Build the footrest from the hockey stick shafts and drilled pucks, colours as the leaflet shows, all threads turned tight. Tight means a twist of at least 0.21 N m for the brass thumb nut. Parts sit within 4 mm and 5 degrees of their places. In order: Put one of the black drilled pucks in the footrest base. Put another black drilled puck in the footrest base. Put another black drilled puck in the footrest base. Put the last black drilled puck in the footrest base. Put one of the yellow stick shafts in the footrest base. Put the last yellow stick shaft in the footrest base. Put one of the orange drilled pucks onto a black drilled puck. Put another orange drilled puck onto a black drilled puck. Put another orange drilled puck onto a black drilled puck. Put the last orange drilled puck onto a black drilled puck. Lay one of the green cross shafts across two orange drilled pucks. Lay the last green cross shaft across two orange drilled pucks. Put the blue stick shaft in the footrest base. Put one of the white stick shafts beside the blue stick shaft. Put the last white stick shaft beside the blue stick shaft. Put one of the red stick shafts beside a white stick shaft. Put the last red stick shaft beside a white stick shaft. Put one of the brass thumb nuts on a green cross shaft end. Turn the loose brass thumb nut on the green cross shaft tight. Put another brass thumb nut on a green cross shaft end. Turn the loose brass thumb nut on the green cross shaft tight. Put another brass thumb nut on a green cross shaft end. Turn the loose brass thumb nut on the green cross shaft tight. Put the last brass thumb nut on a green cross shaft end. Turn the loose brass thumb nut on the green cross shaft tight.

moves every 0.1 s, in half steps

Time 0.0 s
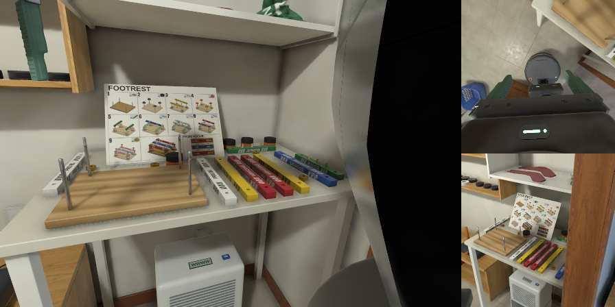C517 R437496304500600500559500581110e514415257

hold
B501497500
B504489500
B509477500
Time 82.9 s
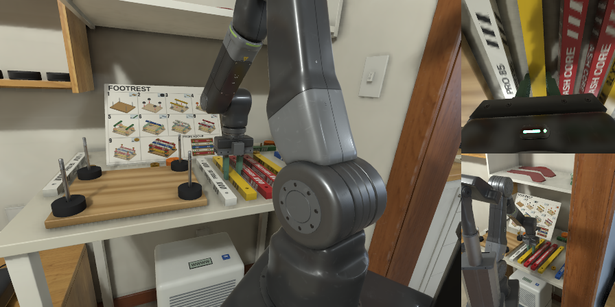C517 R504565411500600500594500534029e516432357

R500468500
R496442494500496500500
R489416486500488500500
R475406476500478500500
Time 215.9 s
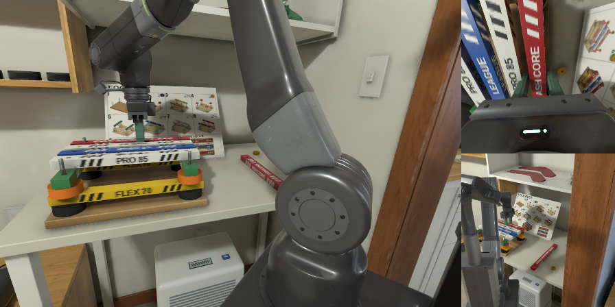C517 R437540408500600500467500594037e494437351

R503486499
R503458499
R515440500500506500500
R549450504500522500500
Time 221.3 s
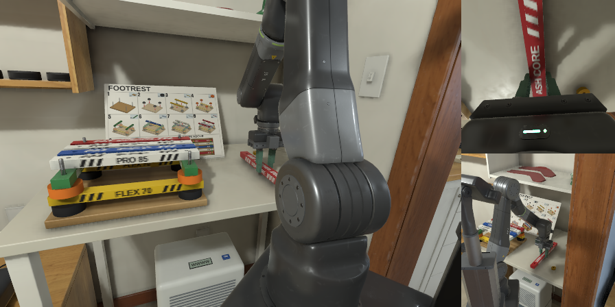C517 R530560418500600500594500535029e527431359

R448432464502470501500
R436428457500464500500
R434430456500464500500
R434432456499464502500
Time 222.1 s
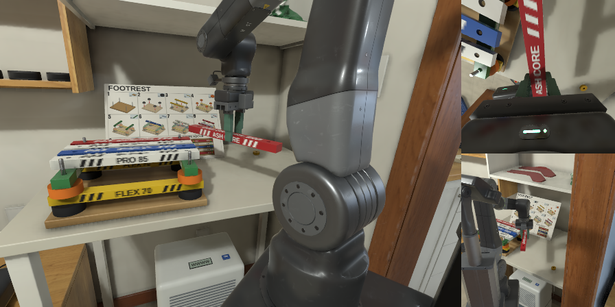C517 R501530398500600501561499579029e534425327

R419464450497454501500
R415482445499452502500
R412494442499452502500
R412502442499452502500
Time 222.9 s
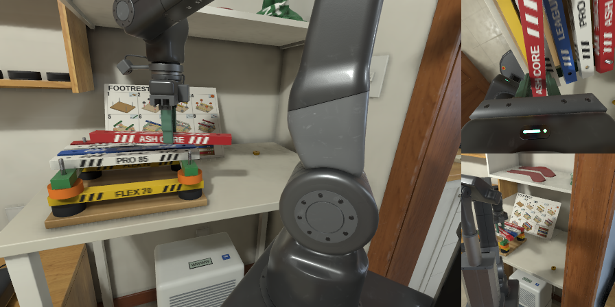C517 R464527373501600501491499600029e531425326

R417506446497454501500
R435506459499464502500
R456506472499476502500
R478502486499488502500
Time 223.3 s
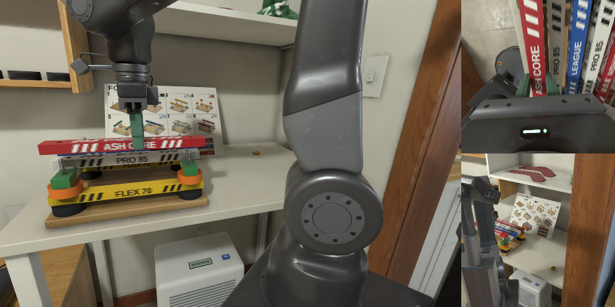C517 R452529365500600500468500595029e524425327

hold
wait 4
R502500501
hold
hold
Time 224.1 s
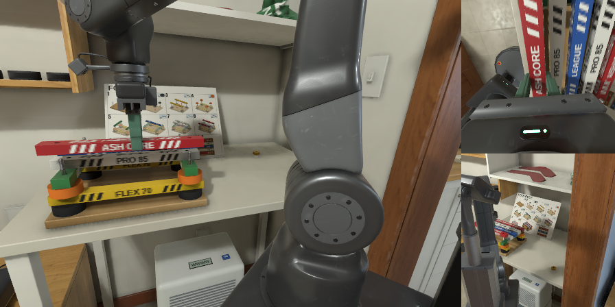C517 R451529365500600500468500595029e523425327

hold
R503504499500498500500
R503508499
R503510499
R502512501
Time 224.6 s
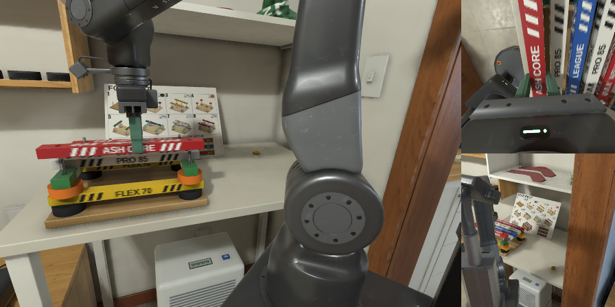C517 R452530365500600500467500594029e522425328

R500518500
R500522500
R503514499
hold
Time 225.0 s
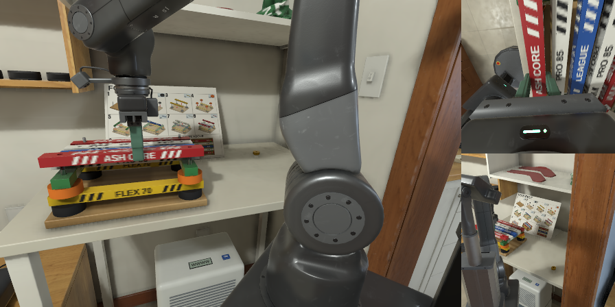C517 R452535365500600500467500594029e520426328

hold
hold
R500514500
R500528500
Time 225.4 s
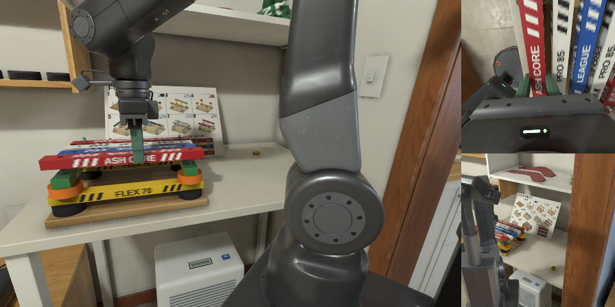C517 R452537365500600500467500594029e519426328

R500528500
R503518499
R503508499
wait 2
R500498500
hold
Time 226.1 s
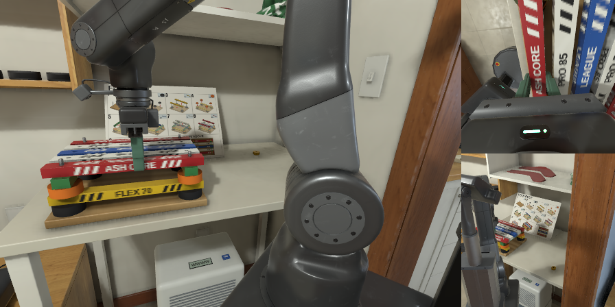C517 R452540365500600500467500594029e517426329

hold
hold
R503500499500500500510
R503502499500500500508
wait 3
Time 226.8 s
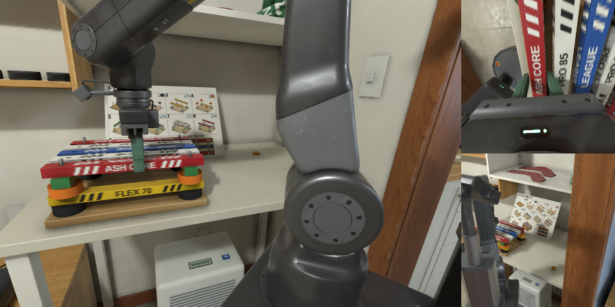C517 R452540365500600500467500594037e517426329

hold
R500490500
R500462500
R500438504500498500500
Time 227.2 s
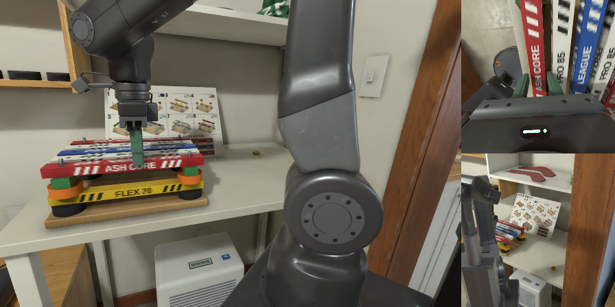C517 R452535365500600500467500594037e519426329

R501428513500494500500
R495440533500486500500
R489472565500474500500
R482500591500464500500
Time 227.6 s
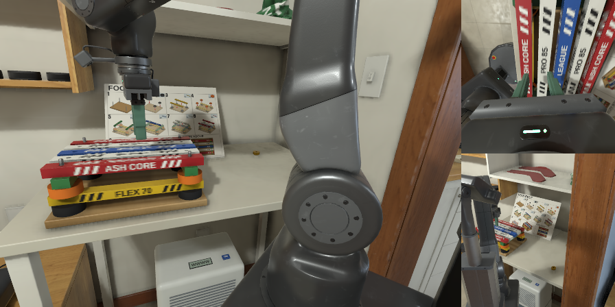C517 R450525375500600500453500588037e521426329

R481510599500460500500
R484510598500460500500
R484510598500460500500
R484510598502460501500
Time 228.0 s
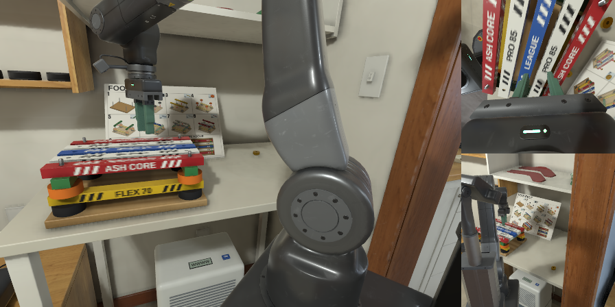C517 R445527397500600499428501570037e509429340

R484510598502460501500
R482512597502460501500
R483520595502460501500
R485534585502458501500
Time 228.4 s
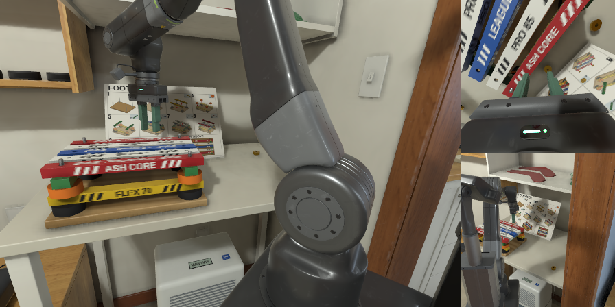C517 R441531419500600499410500544037e498436353

R488556567502458501500
R492566549502464501500
R495554531502474501500
R498534514502482501500
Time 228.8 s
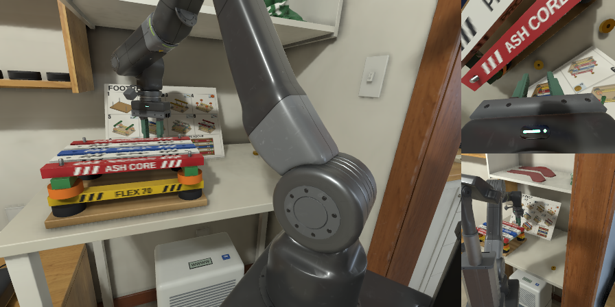C517 R439544428500600500402500521037e490443363

R500516504
R502504501500498500500
hold
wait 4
R502498496
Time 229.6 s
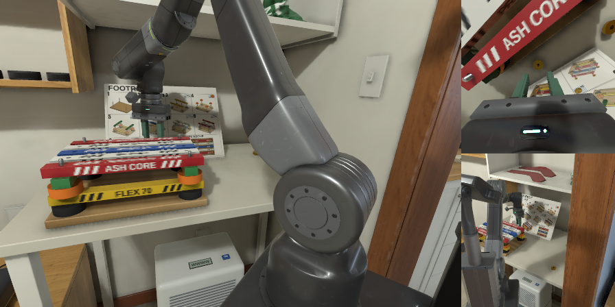C517 R439545429500600500402500519037e489444364

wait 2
R501498498
hold
R501510498500500500509
R501538498
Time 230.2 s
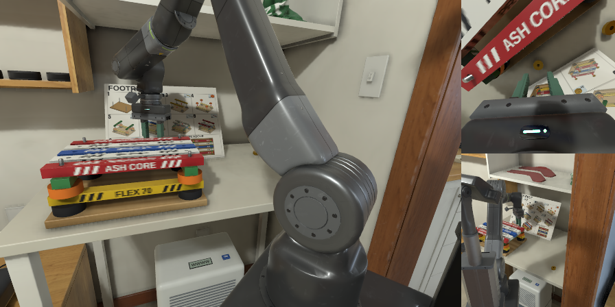C517 R439546429500600500402500519037e489444364

R501564498
R501576498
R501570498
R501550498
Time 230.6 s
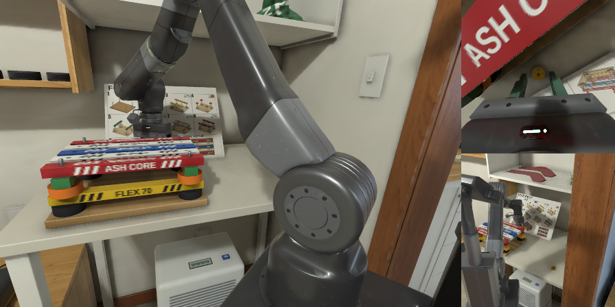C517 R439561429500600500402500519046e484449368

R501528498
hold
R501500498
hold
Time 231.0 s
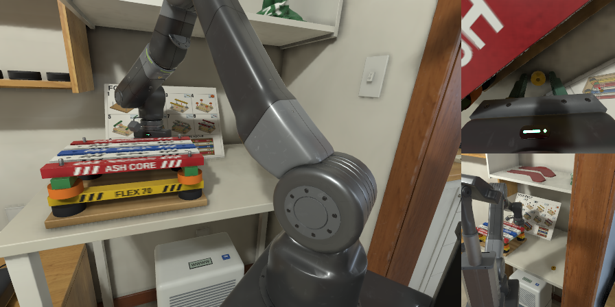C517 R439565428500600500402500519046e483450369

hold
R501498498500500500460
R503498499500500500460
R503498499502500501460
R501498498502500501460
R501498498500500500500
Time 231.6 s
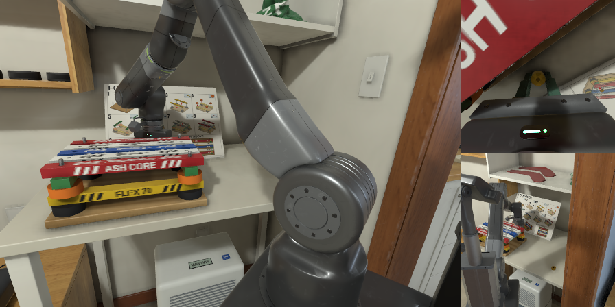C517 R439565428500600500402500519029e483450369

hold
R500492500
R501476498
R503454497500498500500
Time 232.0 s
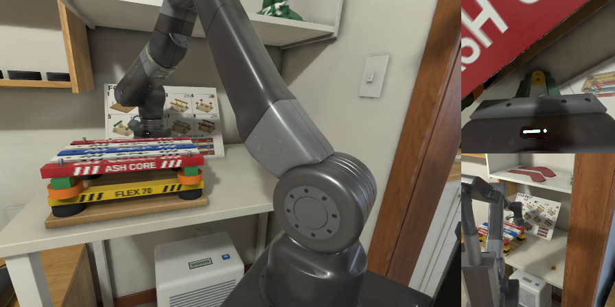C517 R439563429500600500402500519029e484449369

R511430494500492500500
R521414487500480500500
R537412481500466500500
R548416475500456500500
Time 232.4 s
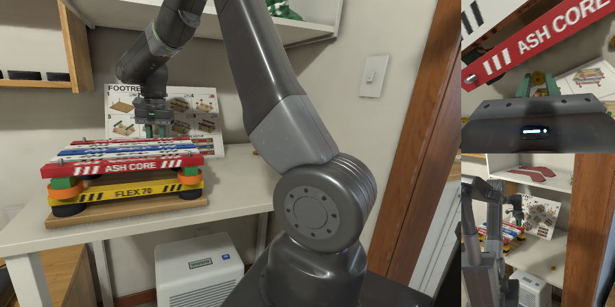C517 R443546426500600500400500504029e492441362

R551420472500452500500
R555424469501450498500
R563434466499450497500
R563454466498454499500
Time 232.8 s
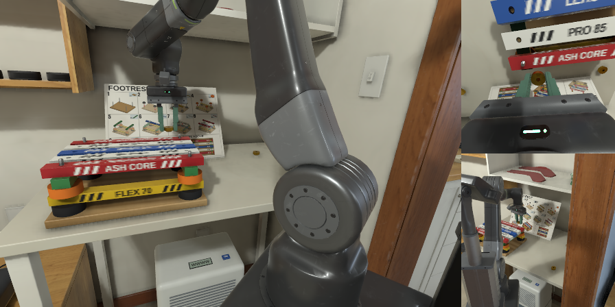C517 R456530420500600500406500466029e506433352

R548484475500466500500
R530504482500478500500
R512506492
hold
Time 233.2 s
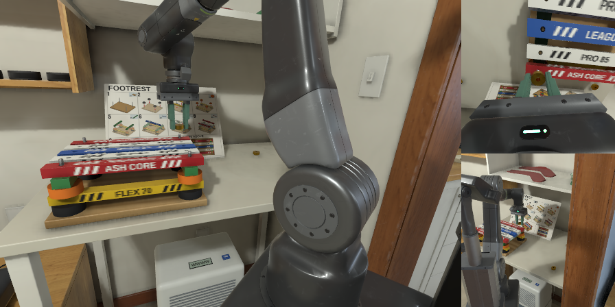C517 R463529416500600500414500450029e511430348

hold
hold
R503504499
R503508499
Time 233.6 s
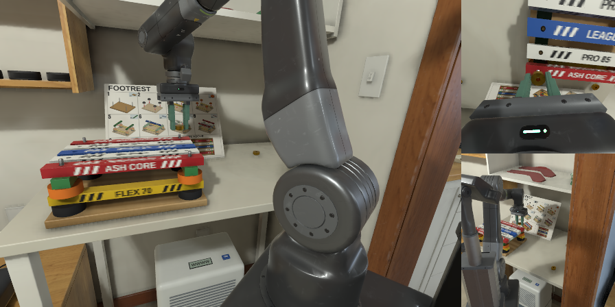C517 R463529416500600500413500450029e511430348

R500512500
R501514498
R501518498
R501518498
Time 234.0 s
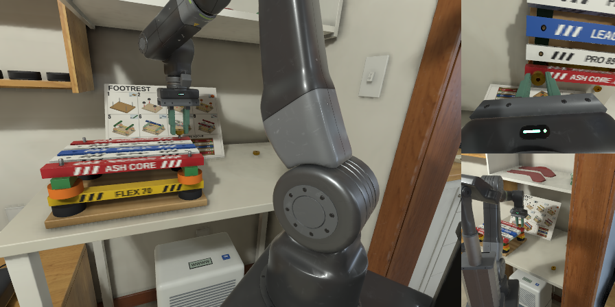C517 R463533417500600500413500450029e510431349

R501510498
R501502498
hold
hold
R501498498500548500500
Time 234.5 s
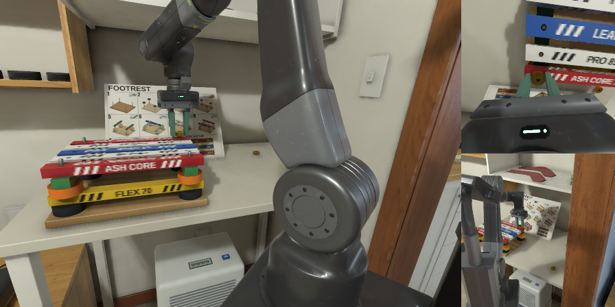C517 R463534417500600500413500450029e509431349

R501498498500596500500
R501498498500614500500
R501500498500616500500
R501500498500616500500
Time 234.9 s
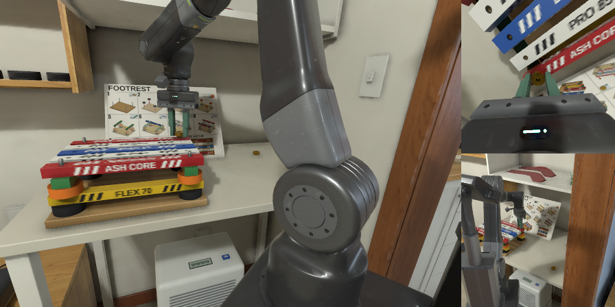C517 R463534417500600500404500528029e509431349

R501500498500614500500
R501500498500614500500
R503500499500616500500
R503498499500616500500
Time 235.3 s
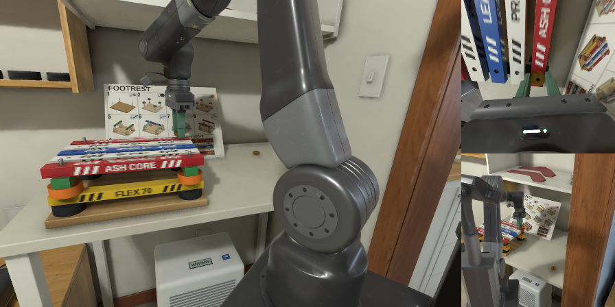C517 R463534417500600500460500592029e509431349

R503498497500616500500
R503498497500616500500
R502498496500614500500
R502498496500614500500
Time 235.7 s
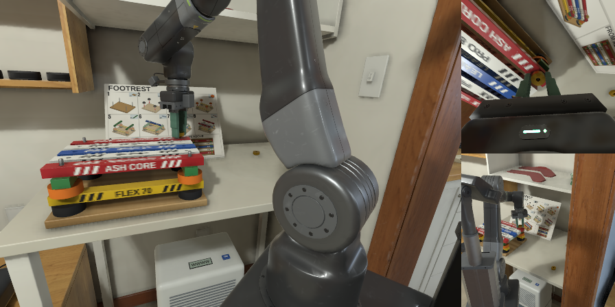C517 R463534417500600500545500589029e509431349

R502498496500616500500
R502498496500616500500
R502498496500616500500
R502498496500616500500
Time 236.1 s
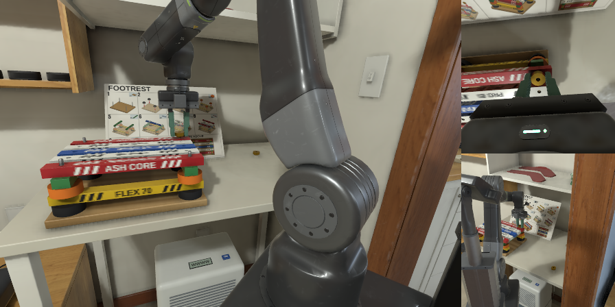C517 R463534417500600500598500522029e509431350

R502498496500614500500
R502498496500614500500
R502500496500616500500
R502500496500616500500
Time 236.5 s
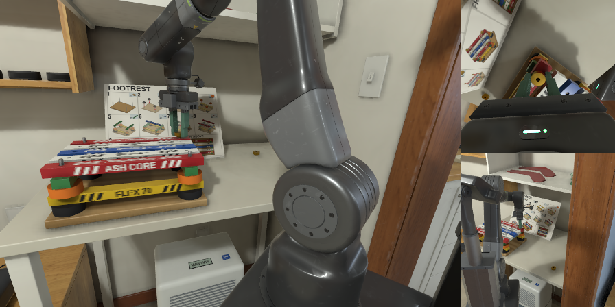C517 R463534417500600500579500439029e509431350

R502500496500616500500
R502500496500616500500
R502500496500616500500
R501498498500616500500
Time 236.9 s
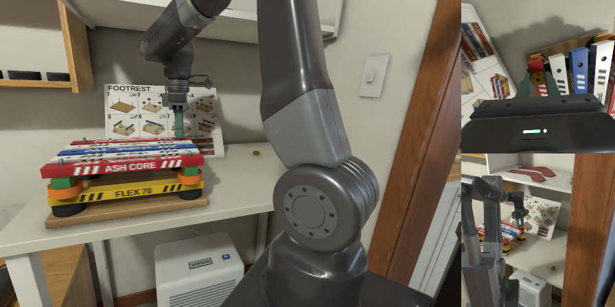C517 R463534417500600500503500400029e509431350

R501498498500606500500
R501498498500566500500
hold
R501498498500504500500
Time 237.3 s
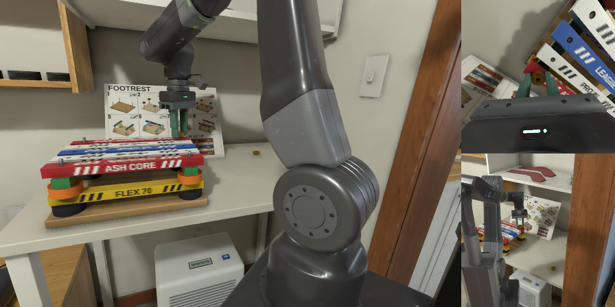C517 R463534417500600500454500411029e509431350

hold
hold
R501500498500500500510
R501500498500500500509
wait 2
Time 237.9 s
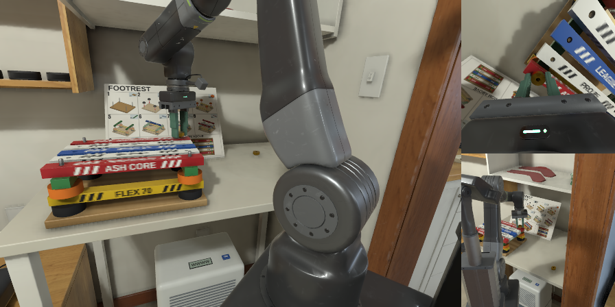C517 R463534417500600500453500412032e509431350

hold
R501498498
R501498498500492500500
R501498498500452500500
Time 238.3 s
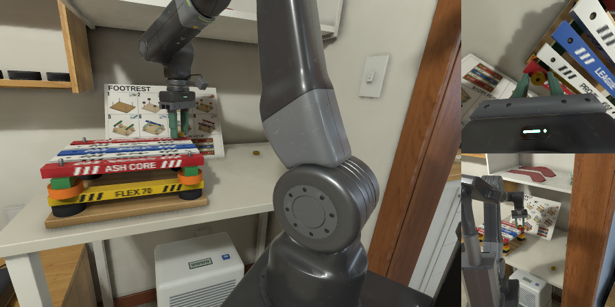C517 R463534417500600500460500408038e509431350

R501498498500412500500
R501498498502394501500
R501498498502390501500
R503498499500388500500
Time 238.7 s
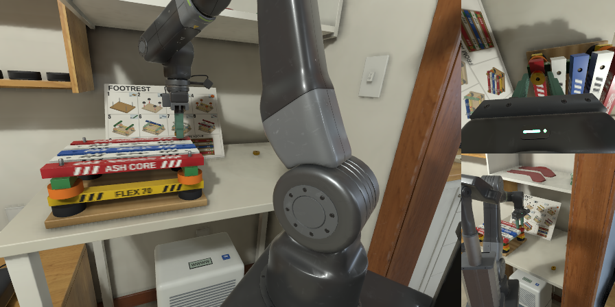C517 R463534417500600501538501408038e509431349

R503500499498388499500
R501500498500390500500
R501498498500390500500
R501498498500390500500
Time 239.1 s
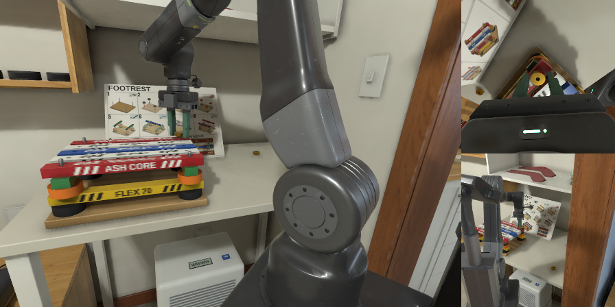C517 R463534417500600500595500467038e509431349

R501500498500390500500
R501500498500390500500
R501498498500390500500
R503498499500388500500
